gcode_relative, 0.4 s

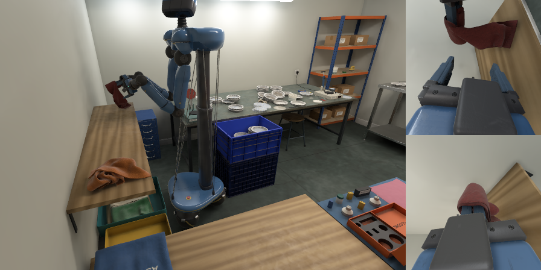R 570 -101 1290, 89 41 -19, 7 -54 -84, 8. L 495 56 1284, 61 -67 -41, -28 30 -91, 87. Base. Camera 363 1708 1676, -24 -87 -44, -96 27 -2

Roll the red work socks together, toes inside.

T1 G91 G1 X5.9 Y-1.4 Z12.7 A-14.1 B-6.8 C2.5 S0.9
